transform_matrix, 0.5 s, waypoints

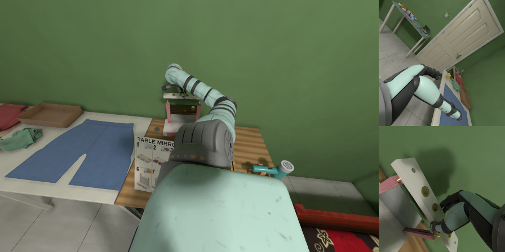R 162 -760 299, -34 -7 -94, 20 -98 0, 31, tips 13 17 104, 18 60 105, 3 61 105. L 406 109 363, 48 -88 1, -84 -46 29, 81, tips 13 10 103, 18 -89 104, 3 -89 105. Base. Head -80 45. Camera 28 -82 720, 9 -70 -71, -98 -17 5
right matrix: 0.921 0.198 -0.336 0.162 0.187 -0.980 -0.066 -0.760 -0.343 -0.002 -0.939 0.299; gripper: 0.031; thumb: 0.013 0.017 0.104; index: 0.018 0.060 0.105; middle: 0.003 0.061 0.105
left matrix: 0.250 -0.839 0.483 0.406 0.151 -0.458 -0.876 0.109 0.956 0.292 0.012 0.363; gripper: 0.081; thumb: 0.013 0.010 0.103; index: 0.018 -0.089 0.104; middle: 0.003 -0.089 0.105
base: 0.000 0.000 0.000
head: -1.396 0.777

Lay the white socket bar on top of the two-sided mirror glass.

right matrix: 0.925 0.170 -0.340 0.166 0.158 -0.986 -0.062 -0.772 -0.346 0.004 -0.938 0.272; gripper: 0.016; thumb: 0.014 0.032 0.101; index: 0.018 0.051 0.103; middle: 0.003 0.056 0.104
left matrix: 0.251 -0.839 0.483 0.407 0.152 -0.458 -0.876 0.108 0.956 0.293 0.013 0.363
head: -1.395 0.777
